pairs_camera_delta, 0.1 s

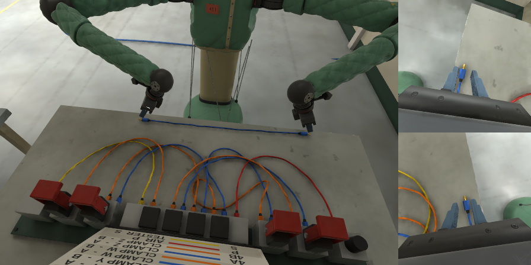R -243 -92 930, -51 46 73, 12 -80 59, 30. L 460 -28 891, 49 54 68, -8 80 -59, 30. Base. Camera 764, 1 -59 -81

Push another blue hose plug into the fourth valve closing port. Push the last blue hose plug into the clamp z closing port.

R: position x=+1 y=+3 z=+5 | L: position x=-2 y=+3 z=+5 rotation rx=+0.0 ry=+0.3 rz=+0.4 | base forward=+0 left=+0 turn_left=+0.0
